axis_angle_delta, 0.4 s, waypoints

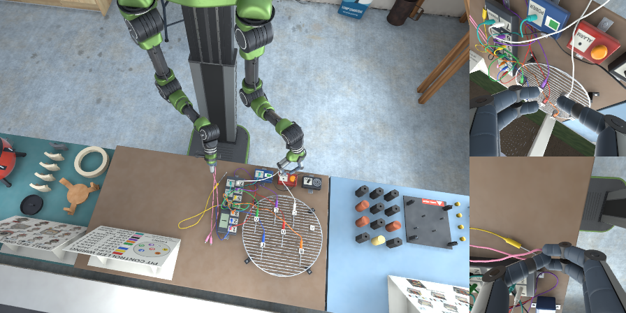R 422 79 930, 3 3 -100, -99 -14 -3, 0, tips 0 -4 129, 12 2 131, -12 2 131. L 459 452 1040, 53 -21 -82, -24 89 -39, 23, tips 0 21 130, 12 -19 131, -12 -19 130. Base. Camera 1001 281 2389, -41 -6 -91, -14 99 0

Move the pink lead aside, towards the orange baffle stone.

right position: -5.0 1.5 16.1; rotation: 0.73 -0.61 0.29 19.0; thumb: 0.0 1.2 -1.0; index: 0.0 -1.1 -0.8; middle: 0.0 -1.2 -0.8
left position: 0.0 0.0 0.0; gripper: 2.3; thumb: 0.0 0.0 0.0; index: 0.0 0.0 0.0; middle: 0.0 0.0 0.0
base: 0.0 0.0 0.0
